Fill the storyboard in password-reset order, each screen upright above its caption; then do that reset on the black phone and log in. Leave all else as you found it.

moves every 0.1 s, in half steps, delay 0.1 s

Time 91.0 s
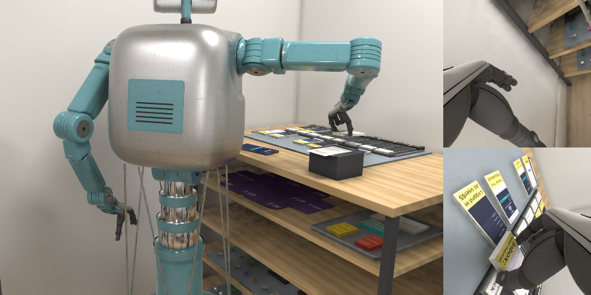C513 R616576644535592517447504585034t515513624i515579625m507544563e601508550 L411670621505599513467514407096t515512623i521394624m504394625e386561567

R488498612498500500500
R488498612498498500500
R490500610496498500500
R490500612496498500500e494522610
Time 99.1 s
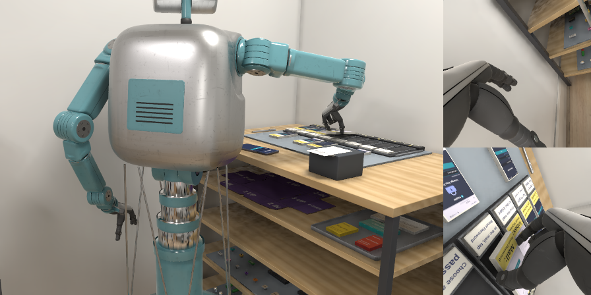C513 R620582676534593513446508584034t515513624i515579625m507545563e602520583 L411670621505599513467514407096t515512623i521394624m504394625e386561567

R500508500500498500500
R502514500500496500500
R502512500500496500500
R502506502
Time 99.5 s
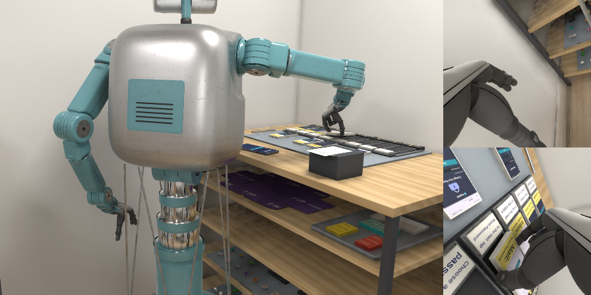C513 R620583676534593514444508583034t515513624i515579625m507545563e601520584 L411670621505599513467514407096t515512623i521394624m504394625e386561567

R502502506
R502502508502500500500t500509499i501492499e500494510
R502502506508500504500t500503500i500497500e500498500
R502504500512500508500t499500500i500501500
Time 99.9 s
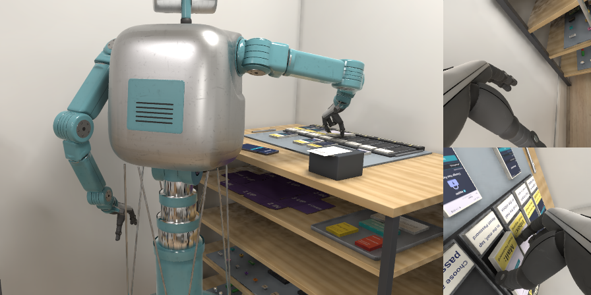C513 R621584677533593516444506583035t516512624i515578625m507545563e601520585 L411670621505599513467514407096t515512623i521394624m504394625e386561567

R504504498510500506500t499500500i500502500
Rt499499500i500503500
R502498500t499499500i500503500
Rt499497500i500504500
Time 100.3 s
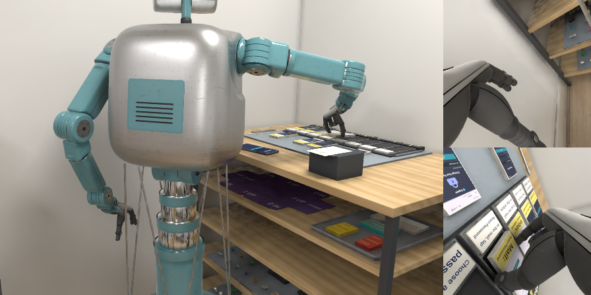C513 R621584677530593520444501583038t516510624i515581625m507545563e601521583 L411670621505599513467514407096t515512623i521394624m504394625e386561567

hold
Rt500499500
hold
R496490498
R492472496i500503500
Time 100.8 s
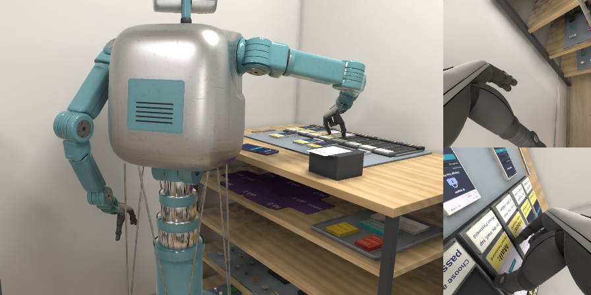C513 R621584677530593520444501583040t516508624i515583625m507545563e602521583 L411670621505599513467514407096t515512623i521394624m504394625e386561567

R477462485m500500502
R449466470502502498500i500501500m500499506
R426480455502504496500t500501500m500498507
R412490446502504496500m500499507
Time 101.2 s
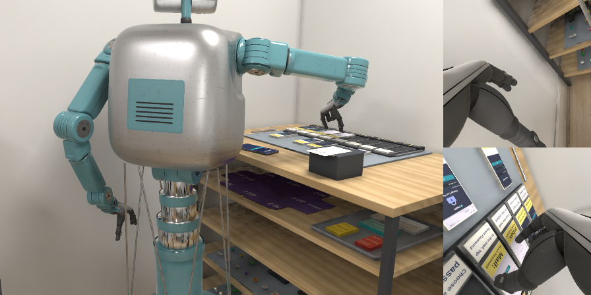C513 R614577672532593520445501583041t516508624i515585625m507544566e603516573 L411670621505599513467514407096t515512623i521394624m504394625e386561567

R406498444502504498500m500500506
R404504444502504498500
R408508446502504498500
R416510451m500500501
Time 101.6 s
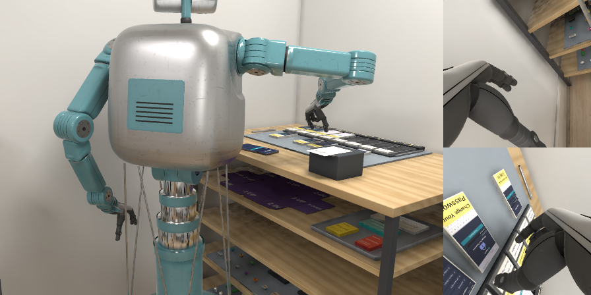C513 R595577661535591521447501585040t516509624i515585625m507543573e603513562 L411670621505599513467514407096t515512623i521394624m504394625e386561567

R432514461502502500500
R453520472502502500500
R473520485
R488512494
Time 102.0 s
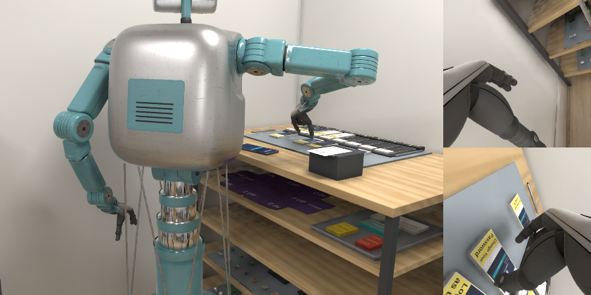C513 R582580653536591522449500586040t516509624i515585625m507543574e603513559 L411670621505599513467514407096t515512623i521394624m504394625e386561567

hold
hold
hold
R500514500
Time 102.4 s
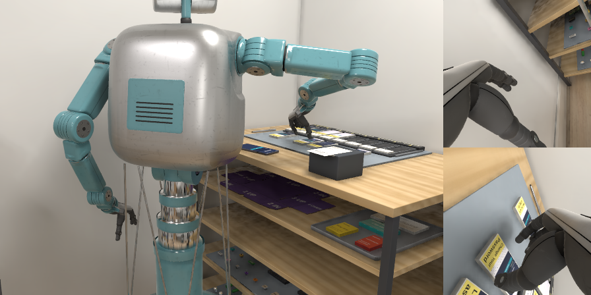C513 R581581653536591522449500586040t516509624i515585625m507543574e603514559 L411670621505599513467514407096t515512623i521394624m504394625e386561567

R500528500
R500532500
R500526500t499502500i500497500
R500516500t499505500i500495500
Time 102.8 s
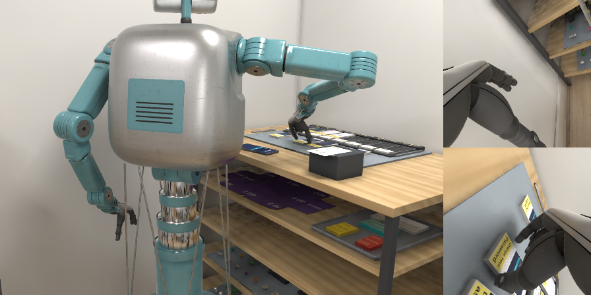C513 R581587653536591522449500586040t516509624i515585625m507543574e603516560 L411670621505599513467514407096t515512623i521394624m504394625e386561567

R500508500
Rt500504500i500495500
hold
Rt501500500i500499500
Rt501504500i501495500
Rt501508499i501492499m500500497
Rt501511499i501490499
Rt501510499m500500497
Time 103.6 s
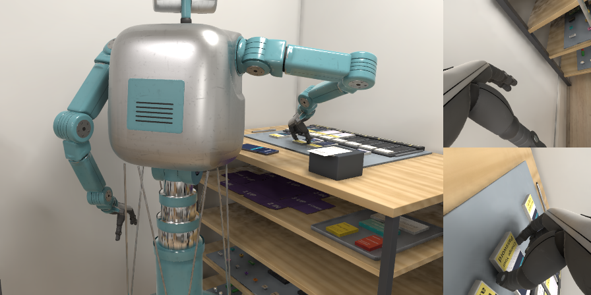C513 R581588653536591522449500586033t515513624i515579625m507543572e603516561 L411670621505599513467514407096t515512623i521394624m504394625e386561567

R500492500t501512499i501489499m500500497
R502478500m500500497
R514462503m500500497
R536454505498500500500
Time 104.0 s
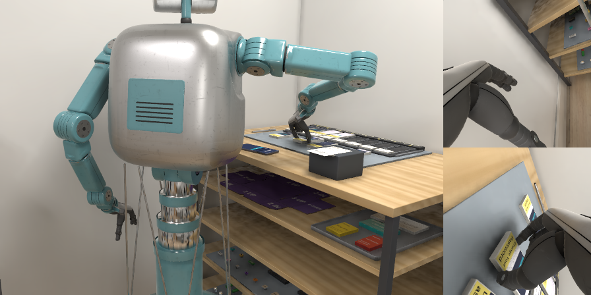C513 R582584653536591522449500586033t515513624i515579625m507543568e603514559 L411670621505599513467514407096t515512623i521394624m504394625e386561567

R562458512496500500500m500500497
R583468517494498500500
R597480520494498502500
R601488518494498502500m500501498
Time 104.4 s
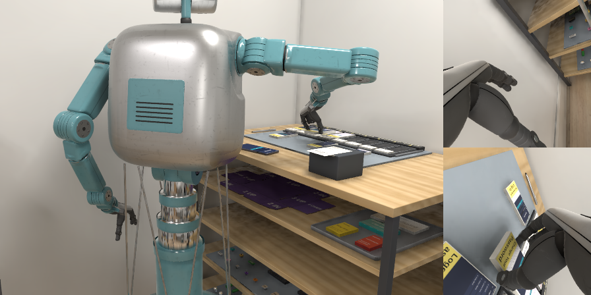C513 R598577656535592519448503585033t515513624i515579625m507543565e603512559 L411670621505599513467514407096t515512623i521394624m504394625e386561567

R603492518494496502500
R601496520494496500500
R597500520494498500500m500501498e504506546
R587508518494498500500
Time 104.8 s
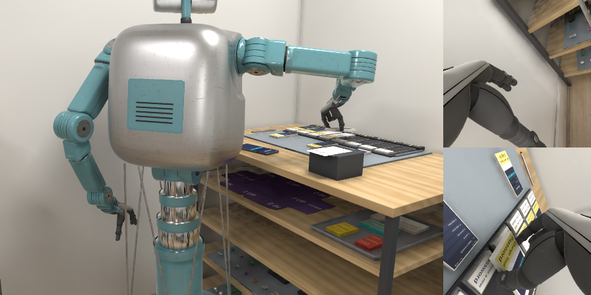C513 R619576660534593515446506584033t515513624i515579625m507545564e603513566 L411670621505599513467514407096t515512623i521394624m504394625e386561567

R568518513
R540534506
R520530501
R506516500
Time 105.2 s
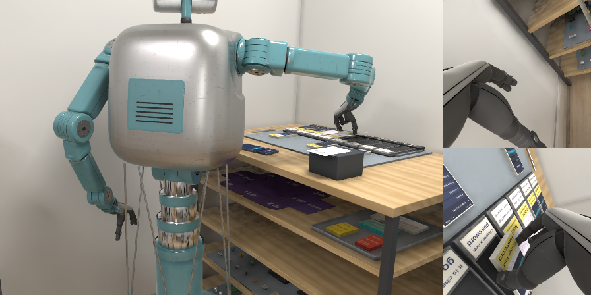C513 R629581662534593514446507584034t515513624i515579625m507545562e603516572 L411670621505599513467514407096t515512623i521394624m504394625e386561567

hold
hold
hold
R500508498
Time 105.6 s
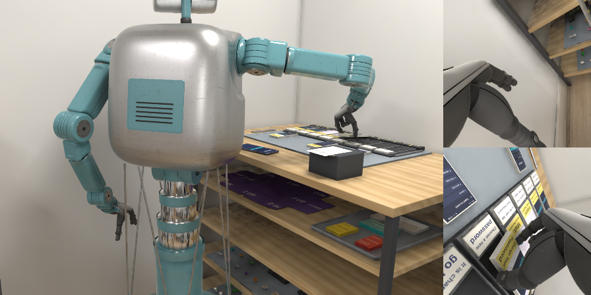C513 R629582662534593514446507584034t515513624i515579625m507545562e603516572 L411670621505599513467514407096t515512623i521394624m504394625e386561567

R500514496500498500500
R498512496
R500506500
R502502506
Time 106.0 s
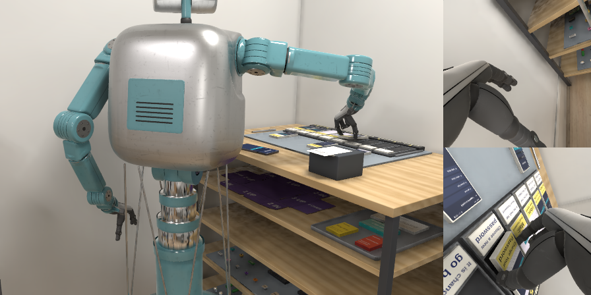C513 R629584661534593514445507583034t515513624i515579625m507545562e603517572 L411670621505599513467514407096t515512623i521394624m504394625e386561567

R502502510t500508499i500491499
R502502506506500504500t500503500i500497500
R502504500512500508500t499500500i500501500
R502502496510500506500t499500500i500502500
